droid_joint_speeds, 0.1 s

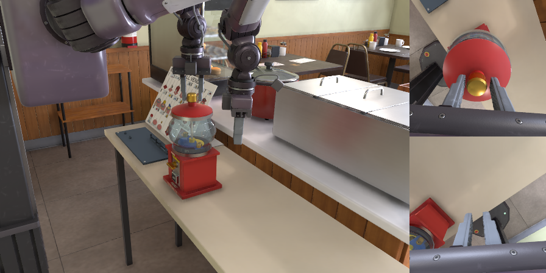R joints 114 38 -125 113 -66 11 13, 428 -175 266, -4 -1 -100, -53 -85 3, 16. L joints 112 25 -112 110 -71 14 49, 428 71 311, 0 0 -100, 82 -57 1, 39. Torso joints 876. Base. Camera -65 -845 618, 47 79 -39, 86 -50 1

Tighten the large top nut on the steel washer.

[-0.01, -0.01, 0.00, -0.01, 0.00, 0.00, 0.01, 0.85, -0.22, 0.16, 0.22, 0.00, -0.17, -0.11, 2.16, 0.65, 0.002, 0.000, 0.000, 0.00]
